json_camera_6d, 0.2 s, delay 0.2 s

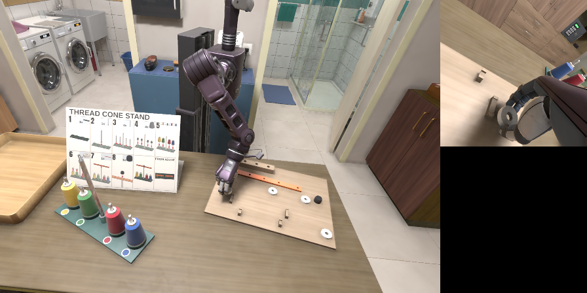R 26 155 821, -7 79 61, -52 49 -70, 25, tips 12 18 105, 20 56 105, 6 57 105, -8 34 50, -18 34 45. Base. Camera 1516, 7 -79 -61
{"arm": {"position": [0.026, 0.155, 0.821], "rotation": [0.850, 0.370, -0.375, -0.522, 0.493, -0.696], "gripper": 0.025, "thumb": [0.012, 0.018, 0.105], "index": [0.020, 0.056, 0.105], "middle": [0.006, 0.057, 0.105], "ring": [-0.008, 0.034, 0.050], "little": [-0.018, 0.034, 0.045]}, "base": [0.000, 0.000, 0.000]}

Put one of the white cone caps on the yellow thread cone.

{"arm": {"position": [0.007, 0.146, 0.806], "rotation": [0.791, 0.424, -0.441, -0.607, 0.451, -0.655], "gripper": 0.011, "thumb": [0.015, 0.045, 0.096], "index": [0.018, 0.042, 0.100], "middle": [0.005, 0.043, 0.100], "ring": [-0.008, 0.035, 0.048], "little": [-0.018, 0.035, 0.043]}, "base": [0.000, 0.000, 0.000]}
